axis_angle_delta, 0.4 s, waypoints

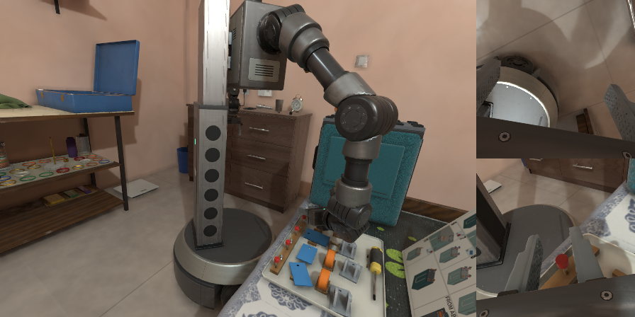R 200 -336 556, -1 95 -31, 100 0 0, 30. L 131 525 674, 0 -1 -100, 100 4 0, 110. Base. Camera -270 -944 959, 29 91 -29, 96 -28 6

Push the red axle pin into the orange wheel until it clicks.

right position: 0.1 0.1 -2.6; rotation: -0.30 -0.75 -0.59 0.1
left position: 0.0 0.0 0.0
base: 0.0 0.0 0.0
